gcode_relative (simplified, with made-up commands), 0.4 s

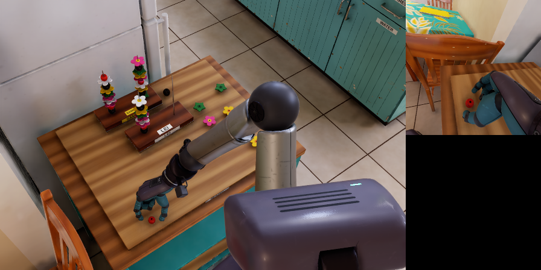R 396 143 38, -29 24 -93, 58 81 3, 28, tips 15 17 125, 15 75 126, 7 43 74, -10 40 66, -21 39 59. Base. Camera -91 335 1141, 47 -35 -81, -58 -82 2

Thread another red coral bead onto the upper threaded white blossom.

G91 G1 X-0.4 Y1.0 Z-3.1 A0.0 B0.0 C0.0 S15.6
M100 (thumb) 0.2 6.7 0.1
M100 (index) 0.1 -9.6 0.1
